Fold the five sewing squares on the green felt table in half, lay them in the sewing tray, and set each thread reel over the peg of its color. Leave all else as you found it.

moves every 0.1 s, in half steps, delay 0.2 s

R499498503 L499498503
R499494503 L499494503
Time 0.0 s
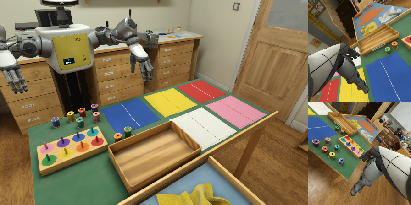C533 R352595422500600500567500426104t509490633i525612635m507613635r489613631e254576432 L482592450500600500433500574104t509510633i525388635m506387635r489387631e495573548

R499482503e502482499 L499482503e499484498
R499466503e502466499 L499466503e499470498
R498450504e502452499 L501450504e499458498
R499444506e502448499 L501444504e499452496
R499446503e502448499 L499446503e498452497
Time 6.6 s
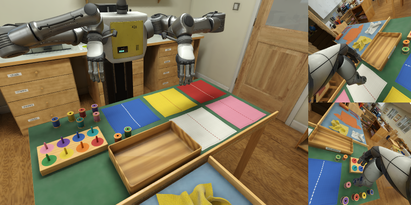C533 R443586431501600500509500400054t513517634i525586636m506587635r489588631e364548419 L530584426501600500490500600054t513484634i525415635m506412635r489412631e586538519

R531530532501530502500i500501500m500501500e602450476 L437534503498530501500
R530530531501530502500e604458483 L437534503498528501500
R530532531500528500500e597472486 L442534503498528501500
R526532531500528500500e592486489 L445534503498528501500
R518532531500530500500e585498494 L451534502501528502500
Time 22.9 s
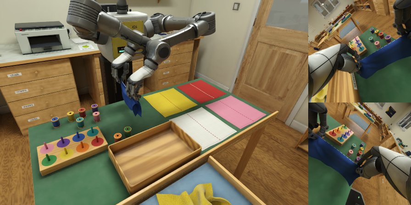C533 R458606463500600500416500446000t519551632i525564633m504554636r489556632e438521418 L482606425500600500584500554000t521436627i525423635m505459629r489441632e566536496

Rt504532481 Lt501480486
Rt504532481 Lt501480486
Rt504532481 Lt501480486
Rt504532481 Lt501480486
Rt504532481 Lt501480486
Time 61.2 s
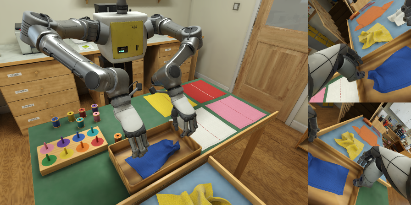C533 R487613353500600500554500416056t513515634i525586635m506587635r489587631e399533410 L529621381500600500438500578023t516467633i525429635m506427635r489426631e549552483

L502524506500482500500
L502524506500484500500
L503524505500486500500
L502524506500490500500
L502524506500492500500
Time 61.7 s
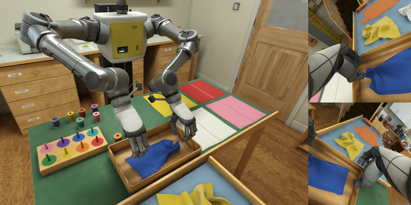C533 R487613353500600500554500416056t513515634i525586635m506587635r489587631e399533410 L530628381500600500426500568029t515472634i525426635m506427636r489426631e545557481

L501526504500494500500
L499526503
L499524503
L502520503e487514499
L502518503e487512499
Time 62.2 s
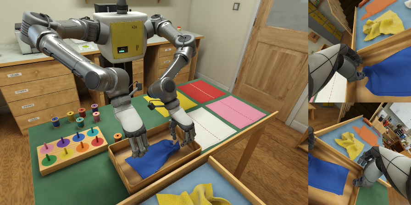C533 R487613353500600500554500416056t513515634i525586635m506587635r489587631e399533410 L530635381499600500423499563029t515472634i525426635m506427636r489426631e542562481

L501514504
L499510506
L499502503
hold
hold
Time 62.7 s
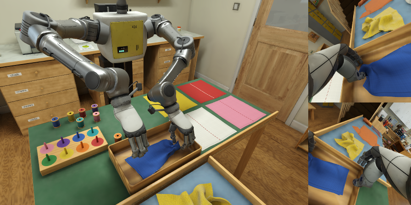C533 R487613353500600500554500416056t513515634i525586635m506587635r489587631e399533410 L530639382500600500423499563029t515472634i525426635m506427636r489426631e541564480

hold
L501500504t500497501i500504500m500504500r500503500
L501502504t501496501i500505500m500506500r500505500
L501504504t501495500i500506500m500506500
Lt501494500i500506500m500506500r500505500
L501500504t501494500i500506500m500506500r500505500
Li500506500m500506500r500505500
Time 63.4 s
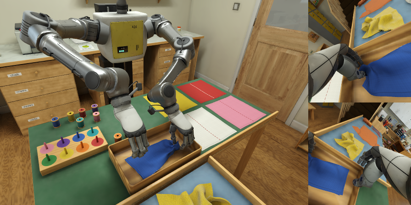C533 R487613353500600500554500416056t513515634i525586635m506587635r489587631e399533410 L530640382499600500423499563019t516467635i525432636m506433636r489430631e541565480

L501500502t501495500i500506500m501506500r500505500
Lt501495500i500506500m501506500r500505500
L501498504t501494500i499506500m500506500r500505500
Lt501494499i499507499m500507499r500505500
Lt501494500i500507499m500506499r500505500
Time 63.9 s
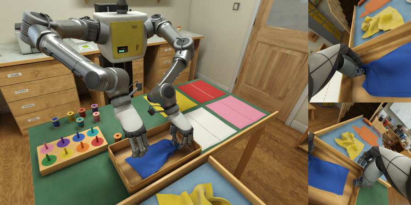C533 R487613353500600500554500416056t513515634i525586635m506587635r489587631e399533410 L530641381499600500423499563002t517460635i525441636m507442636r489439631e540565480

Lr500505500
Lt502481493i498510496m499507496r500506500
Lt505465484i494519492m498513493
Lt507454474i492525487m498517491
Lt506456475
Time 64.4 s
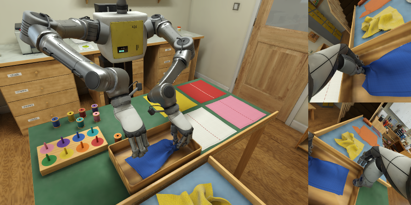C533 R487613353500600500554500416056t513515634i525586635m506587635r489587631e399533410 L530641382500600500423500563000t517459636i526445636m507444637r489446632e541565480

Lt506456475
Lt506456475
Lt506457476
L501496504t506457476
L499492506t506457476
L497488507t506457476
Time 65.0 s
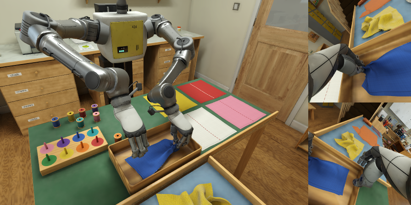C533 R487613353500600500554500416056t513515634i525586635m506587635r489587631e399533410 L530641382500600500423500563000t517456635i526445636m506447636r489448631e541565480

L497484509t506457476
L496480512500502500500t506457476
L494476513t506457476
L494474513500502500500t506457476
L494474513500502500500t506457476
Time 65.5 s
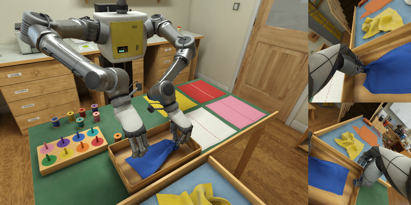C533 R487613353500600500554500416056t513515634i525586635m506587635r489587631e399533410 L529638383500600500423500564000t517456635i526445636m506447636r489448631e543563481

L496476515500502500500t506457476
L496476515500502500500t506457476e508484502
L494476516500502500500t506457476e507478503
L494474516500502500500t506457476e507480503
L494476516500504500500t506457476e508490502
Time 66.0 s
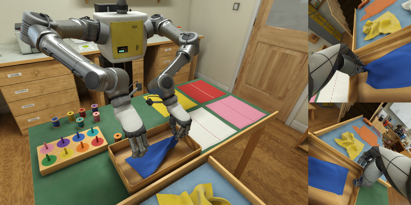C533 R487613353500600500554500416056t513515634i525586635m506587635r489587631e399533410 L528632386500600500424500565000t517456635i526445636m506447636r489448631e547559482

L493480519t506457476e509492503
L495478518502502499500t506457476
L493476519500502500500t506457476
L492480520501504502500t506457476
L494480521t506457476
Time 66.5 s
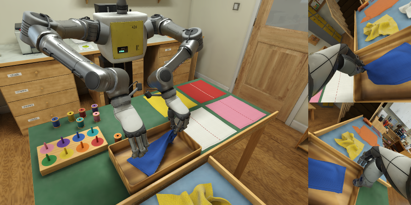C533 R487613353500600500554500416056t513515634i525586635m506587635r489587631e399533410 L526626389501600499426501567000t517456635i526445636m506447636r489448631e550554484

L494480521500504500500t506457476
L492482520t506457476
L493480519500502500500t506457476
L493480522502504499500t506457476
L494480521t506457476
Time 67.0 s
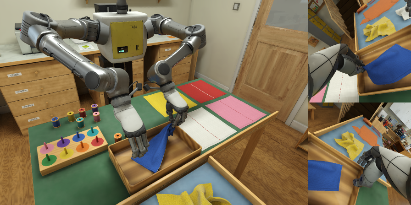C533 R487613353500600500554500416056t513515634i525586635m506587635r489587631e399533410 L524622394500600499428501569000t517456635i526445636m506447636r489448631e554550486

L495482518501502502500t506457476
L494486513501502502500t506457476
L498490511t506457476
L498494508t506457476
L499496506t506457476
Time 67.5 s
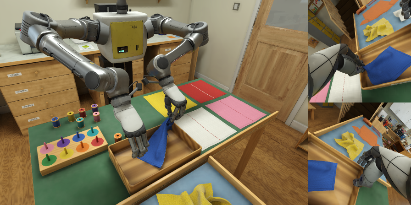C533 R487613353500600500554500416056t513515634i525586635m506587635r489587631e399533410 L523617398500600500429500571000t517456635i526445636m506447636r489448631e557547488

Lt506457476
Lt506457476
Lt506457476
Lt506457476
Lt506457476
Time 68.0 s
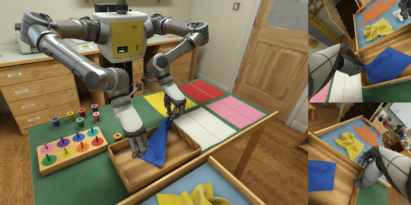C533 R487613353500600500554500416056t513515634i525586635m506587635r489587631e399533410 L522617399500600500429500571000t517456635i526445636m506447636r489448631e557547488

Lt506457476
Lt506457476
R502498503t501505500i500497500m500497500r500497500 L501498502t506457476
R506500506t501508500i500493500m500493500r500493500 L504498502500502500500t506457476
R510504508t502511500i500490500m500491500r500490500 L507498500500504500500t506457476
R515506512t501506500i500493500r500494500 L509498499498504501500t506457476
R519510514t501510498i500495499m500498499r500495500 L511500495498506501500t506457476
R522512514t500499500i500500501m500500501r500499500 L513500494500506500500t506457476
R524512515t500501500i500497500m500497500r500497500 L514500496500506500500t506457476
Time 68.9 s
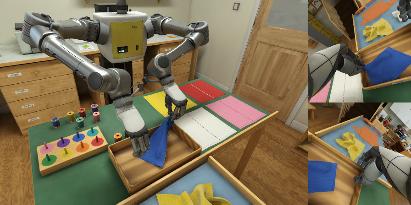C533 R490615354500600500554500416036t514525634i525577635m506578635r489578631e402534410 L524617398500600500431500572000t517456635i526445636m506447636r489448631e558547489

R524512515500498500500m500496501 L514498496500508500500t506457476
R524512515t501509498i499494498m500497499 L514498496497508499500t506457476e500496500
R524512515t502524493i499487497m500494498e529512497 L513498494497506499500t506457476e499498503
R524512515t500499501i500501501m500499500 L513498494500506500500t506457476
R524510515t499502500i500499500m500497500 L514498493500506500500t506457476
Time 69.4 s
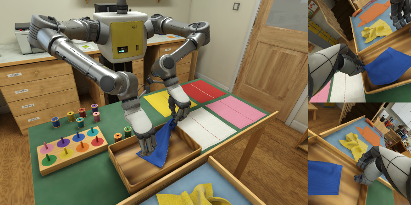C533 R495618357500600500554500416029t515528633i525573635m506575635r489575631e406536410 L527617396500600500435500576000t517456635i526445636m506447636r489448631e559547489

R523518516t498487504i501507502m500502502 L512504497500506500500t506457476
R523516513m500502501 L512500497498506501500t506457476
R521518513 L511498498498506501500t506457476
R519520514 L511498498500506500500t506457476
R518522512 L508500497500506500500t506457476
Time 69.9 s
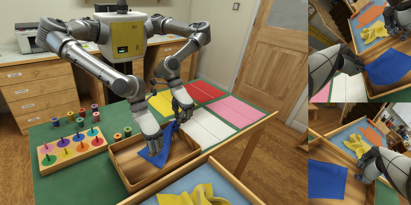C533 R502623360500600500554500416026t515530634i525572635m506573636r489575631e412537409 L530618394500600500440500580000t517456635i526445636m506447636r489448631e561547490

R518522509 L506500498t506457476
R516522509 L507500500498504501500t506457476
R517524511 L507500500498504501500t506457476
R515522512 L506500501500504500500t506457476
R514520510 L504500499500504500500t506457476
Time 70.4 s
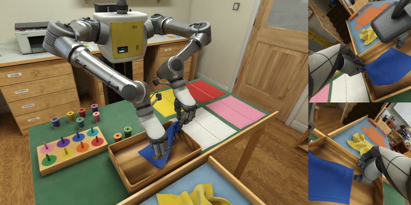C533 R506629362500600500555500416029t515528635i525573636m506574636r489575631e417541409 L532618392500600500443500582000t517456635i526445636m506447636r489448631e562548491

R510514508 L504498499500504500500t506457476
R508510504 Lt506457476
R505504504 L502498503t506457476
Lt506457476
R501498504 Lt506457476
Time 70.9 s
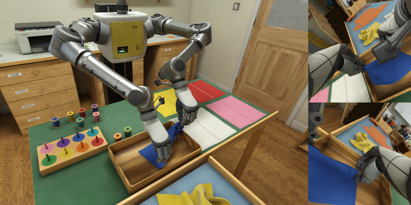C533 R510634363500600500554500416029t515528635i525573636m506574636r489575631e421544410 L533619392500600500446500584000t517456635i526445636m506447636r489448631e562548491

Lt506457476
Lt506457476
Lt506457476
Lt506457476
R501500504 Lt506457476
R501502504496500498500 Lt506457476
R502506503493500497500 Lt506457476
R501506502492500496500 Lt506457476
R501508502491500494500 Lt506457476
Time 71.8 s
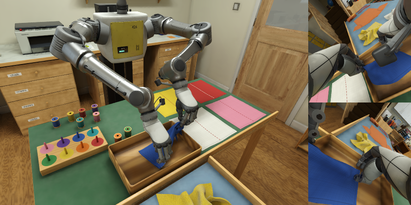C533 R510635364501600499555499416029t515528635i525573636m506574636r489575631e422545410 L534619392500600500446500584000t517456635i526445636m506447636r489448631e562548491

R499510503491502494500 Lt506457476
R501510504491502494500 Lt506457476
R502510503491500497500 Lt506457476
R502508503493500497500 Lt506457476
R501508502496500498500 Lt506457476
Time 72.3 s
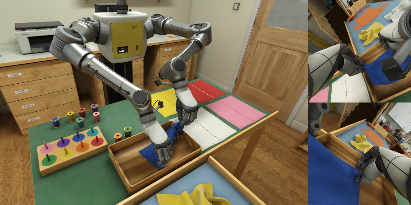C533 R511638363506600492554490416029t515528635i525573636m506574636r489575631e422545410 L534619392500600500446500584000t517456635i526445636m506447636r489448631e562548491

R499510503 Lt506457476
R498510504501500502500 Lt506457476
R498510504504500502500 Lt506457476
R499508506508500504500 Lt506457476
R497506507509500506500 Lt506457476
